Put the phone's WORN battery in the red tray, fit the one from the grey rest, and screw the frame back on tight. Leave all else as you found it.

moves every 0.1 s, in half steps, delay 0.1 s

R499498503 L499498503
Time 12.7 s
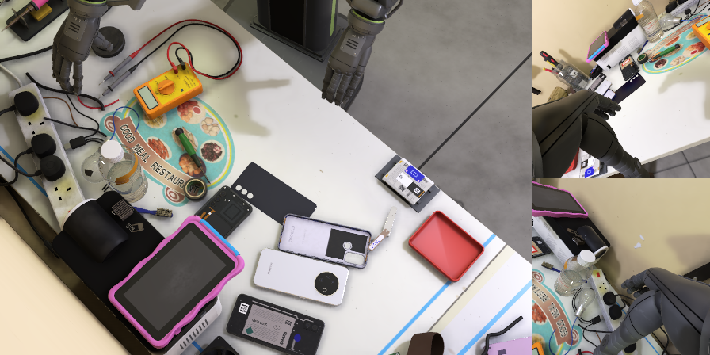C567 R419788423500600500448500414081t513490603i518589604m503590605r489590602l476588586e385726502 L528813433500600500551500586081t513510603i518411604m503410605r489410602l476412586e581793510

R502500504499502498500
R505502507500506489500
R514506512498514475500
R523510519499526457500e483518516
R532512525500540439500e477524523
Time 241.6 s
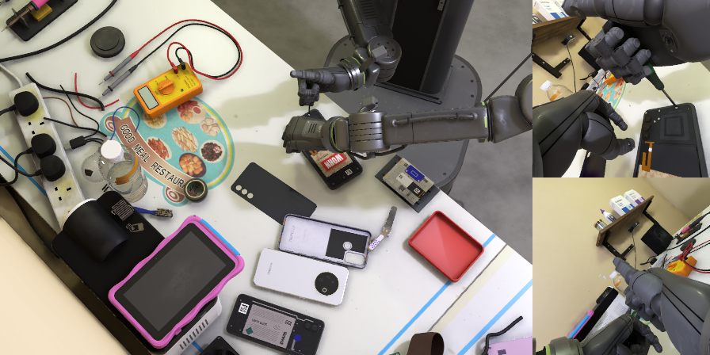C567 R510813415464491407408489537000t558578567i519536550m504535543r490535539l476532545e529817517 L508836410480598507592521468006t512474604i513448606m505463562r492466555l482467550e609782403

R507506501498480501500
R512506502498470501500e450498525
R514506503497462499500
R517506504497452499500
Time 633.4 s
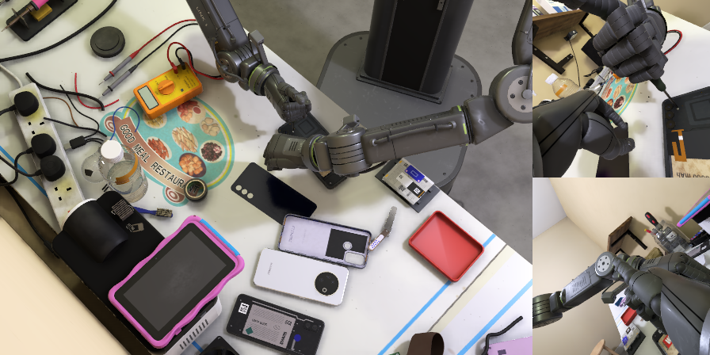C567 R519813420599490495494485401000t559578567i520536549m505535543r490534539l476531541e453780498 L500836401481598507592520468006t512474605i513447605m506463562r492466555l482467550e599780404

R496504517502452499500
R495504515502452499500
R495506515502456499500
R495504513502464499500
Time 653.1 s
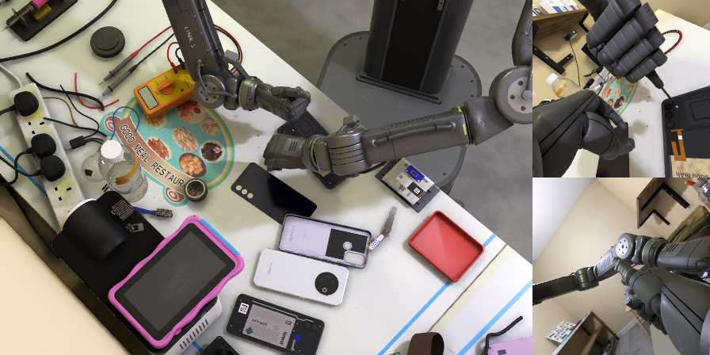C567 R518811425593489535533485407000t559578567i520536549m505535543r490534539l476531541e453777488 L499836401481598508593521469006t512474605i513447605m506463562r492466555l482467550e598780404

R480480510500516500500 L472500542548468484500
R460486519500532500500 L467500546553464482500
R442492527498548501500 L468498548553462482500
R431496531501556502500 L468500548553462482500
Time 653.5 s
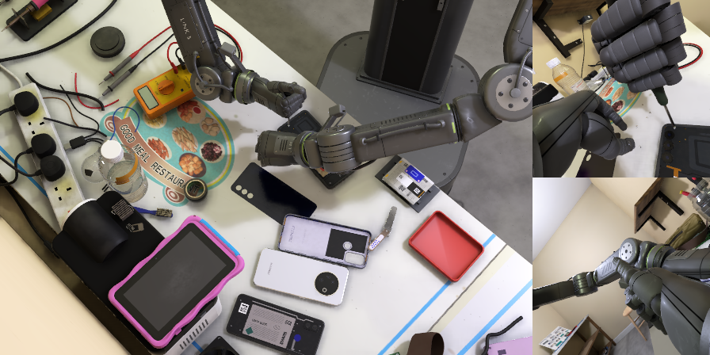C567 R513809427596489524522485404000t559578567i520536549m505535543r490534539l476531541e450773497 L494836409486594531598517492006t512474605i513447605m506463562r492466555l482467550e592782408

R424498532500562500500 L470500547553462482500
R428498530500558500500 L472502547551464483500e467508520
R450500521500542500500 L475510543540472487500e472508521
R476500510 L480518541527482493500
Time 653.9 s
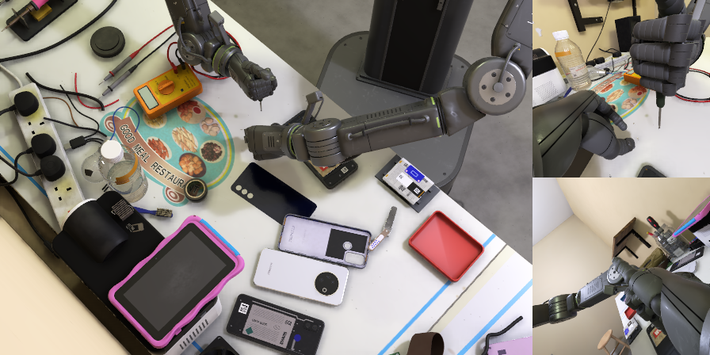C567 R500808431599490490488485402000t559578567i520536549m505535543r490534539l476531541e448768511 L489836418486582556598504518006t512474605i513447605m506463562r492466555l482467550e587783411

R496506495 L488526538514490496500
R506514484 L492528534
R509520479 L497528523
R510520476 L500522515
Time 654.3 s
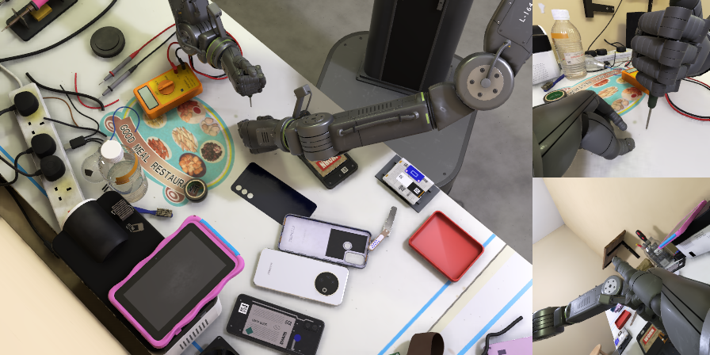C567 R499810430598490484482485403000t559578567i520536549m505535543r490534539l476531541e448770509 L486841424485577562597500524006t512474605i513447605m506463562r492466555l482467550e585786415

R507518482 L501514508
R507516486
R506510493 L503502503
R503506497
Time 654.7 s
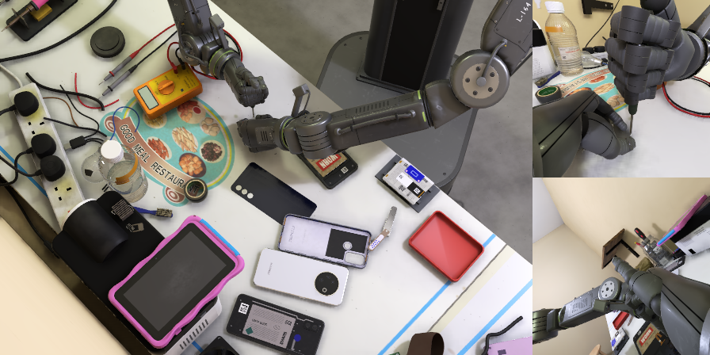C567 R500813426598490484483485403000t559578567i520536549m505535543r490534539l476531541e449773507 L486843425484577562597500524006t514474605i513447605m506463562r492466555l482467550e585787416

Lt499500500
hold
Lt498500500
Li500501500
